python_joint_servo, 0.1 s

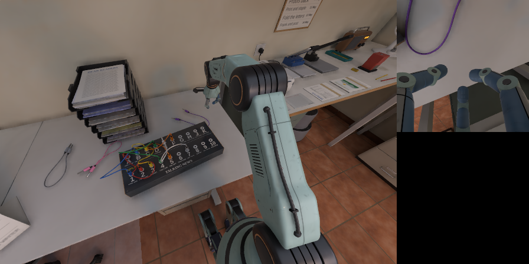R joints 8 38 66 -3 52 41, 648 -112 854, 21 -11 -97, 65 -72 22, 32, tips 0 -34 147, 16 10 147, -16 10 147. Torso joints 150. Base. Camera 54 184 1393, 58 -21 -79, -34 -94 0
arm.servo_j([0.141, 0.665, 1.149, -0.061, 0.903, 0.724])
arm.gripper.move(0.032)
arm.move_thumb(0.000, -0.034, 0.147)
arm.move_index(0.016, 0.010, 0.147)
arm.move_middle(-0.016, 0.010, 0.147)
torso.move(0.150)
base.move(0.000, 0.000, 0.000)

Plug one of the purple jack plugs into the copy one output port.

arm.servo_j([0.130, 0.681, 1.120, -0.024, 0.906, 0.424])
arm.gripper.move(0.025)
arm.move_thumb(0.000, -0.021, 0.147)
arm.move_middle(-0.017, 0.010, 0.147)
